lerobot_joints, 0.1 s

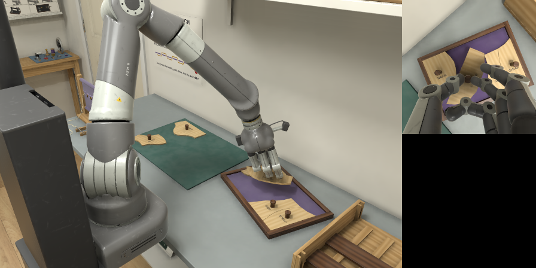R joints -48 29 -61 125 25 30 95, 555 -93 98, 26 -22 -94, -71 -70 -4, 11, tips 0 -21 177, 30 33 178, 0 13 174, -30 -25 119. Torso joints 690. Camera -224 -632 733, 59 65 -48, 74 -67 -1
{"j1.pos": -48.4, "j2.pos": 28.7, "j3.pos": -61.2, "j4.pos": 124.9, "j5.pos": 24.8, "j6.pos": 30.3, "j7.pos": 95.0, "grip.pos": 8, "thumb_x.pos": 0.0, "thumb_y.pos": -21.3, "thumb_z.pos": 176.6, "index_x.pos": 30.3, "index_y.pos": 32.6, "index_z.pos": 178.2, "middle_x.pos": 0.0, "middle_y.pos": 13.5, "middle_z.pos": 174.0, "ring_x.pos": -30.3, "ring_y.pos": -25.4, "ring_z.pos": 119.3, "t1.pos": 690.4}

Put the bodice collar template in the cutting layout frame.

{"j1.pos": -45.8, "j2.pos": 37.2, "j3.pos": -64.7, "j4.pos": 118.7, "j5.pos": 26.3, "j6.pos": 38.2, "j7.pos": 103.6, "grip.pos": 0, "thumb_x.pos": 0.0, "thumb_y.pos": -8.7, "thumb_z.pos": 172.1, "index_x.pos": 30.3, "index_y.pos": 32.5, "index_z.pos": 178.4, "middle_x.pos": 0.0, "middle_y.pos": 0.0, "middle_z.pos": 168.1, "ring_x.pos": -30.3, "ring_y.pos": -25.7, "ring_z.pos": 118.5, "t1.pos": 690.4}
